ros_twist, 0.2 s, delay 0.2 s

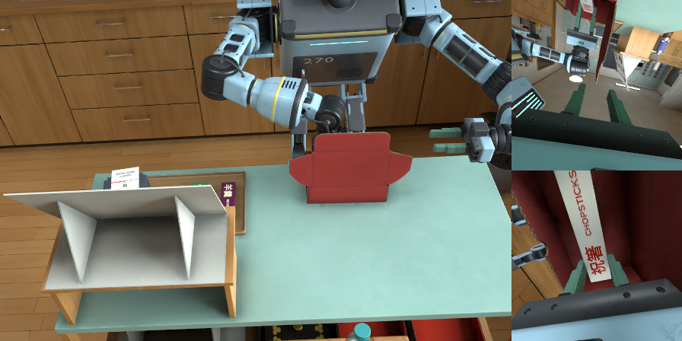R 517 -64 55, 1 -1 -100, 100 -3 1, 39. L 601 191 227, -4 -100 1, 100 -4 -1, 40. Base. Camera 1599 -212 1184, -70 -3 -72, 1 100 -6

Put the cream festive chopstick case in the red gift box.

right_twist: {linear: {x: 0.004, y: -0.001, z: -0.042}, angular: {x: 0.00, y: 0.00, z: 0.00}}
right_gripper: {position: 0.031}
left_twist: {linear: {x: 0.000, y: 0.000, z: 0.000}, angular: {x: 0.00, y: 0.00, z: 0.00}}
left_gripper: {position: 0.040}
cmd_vel: {linear: {x: 0.000, y: 0.000}, angular: {z: 0.00}}
